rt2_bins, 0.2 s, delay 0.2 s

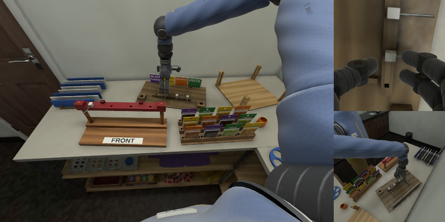R 800 -248 86, 0 -1 -100, -88 48 0, 31, tips 0 -27 177, 15 26 178, -15 26 178. Base. Camera 133 -32 635, 64 -21 -74, -32 -95 0

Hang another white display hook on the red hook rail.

0 128 128 128 128 128 128 203 128 128 128 128 128 128 128 128 128 128 128 128
